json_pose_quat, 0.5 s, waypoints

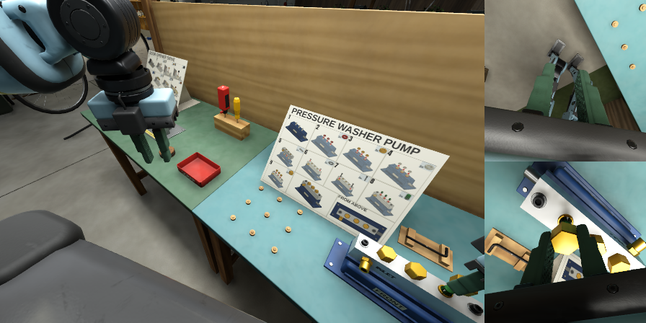R 372 -317 168, 0 0 -100, -55 84 0, 26. L 352 275 314, -1 0 -100, 42 -91 0, 24. Base. Camera 155 28 546, 69 25 -68, 34 -94 0
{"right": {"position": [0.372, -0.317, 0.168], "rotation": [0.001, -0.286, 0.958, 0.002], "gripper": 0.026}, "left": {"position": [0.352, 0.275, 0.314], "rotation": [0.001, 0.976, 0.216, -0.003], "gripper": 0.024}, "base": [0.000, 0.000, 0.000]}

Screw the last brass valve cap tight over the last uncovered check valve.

{"right": {"position": [0.371, -0.315, 0.151], "rotation": [0.002, -0.286, 0.958, 0.001], "gripper": 0.014}}
